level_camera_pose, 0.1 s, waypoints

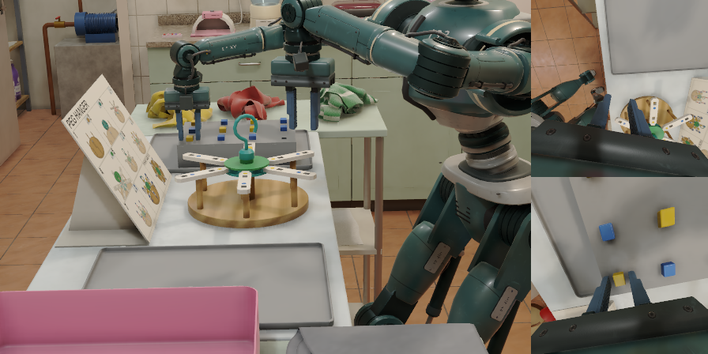R -211 616 2165, 0 100 1, 100 0 0, 32. L 59 439 1605, 0 100 0, -95 0 30, 30. Base. Camera 697, -1 32 95, 100 3 0
R447654791500600501600500500032 L515610651500600500405500530030 B500500500

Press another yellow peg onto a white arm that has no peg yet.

R447654791500600501600500500000
